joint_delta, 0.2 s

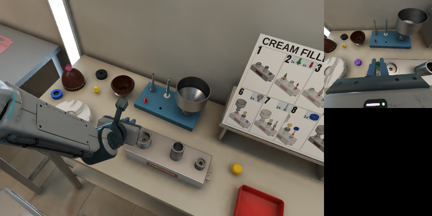R joints -35 14 -45 144 131 32 36, 509 9 166, 72 18 -67, 24 -97 -1, 10. Torso joints 548. Camera 219 -242 765, 53 26 -81, 51 -86 6

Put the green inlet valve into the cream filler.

R500501501501501501500490
